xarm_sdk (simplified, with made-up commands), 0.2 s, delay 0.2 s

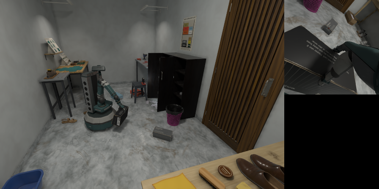R 461 -3 380, -17 1 -99, 99 -4 -17, 96, tips 15 -16 122, 22 109 123, 4 108 125. Base. Camera 1512 -1483 1460, -39 83 -41, 91 42 0
arm.set_servo_cartesian([460.6, -2.7, 379.6, -170.4, 0.1, 87.6])
arm.set_gripper_position(850)
arm.move_thumb(15.1, -15.9, 121.5)
arm.move_index(21.8, 109.5, 122.6)
arm.move_middle(4.4, 107.9, 125.4)
base.move(0.0, 0.0, 0.0)

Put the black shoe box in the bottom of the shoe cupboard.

arm.set_servo_cartesian([460.8, -1.5, 380.0, -170.2, 0.0, 87.6])
arm.set_gripper_position(836)
arm.move_thumb(12.7, 18.9, 124.5)
arm.move_index(20.8, 80.1, 128.8)
arm.move_middle(4.1, 87.0, 126.8)
base.move(0.1, 0.0, 0.3)
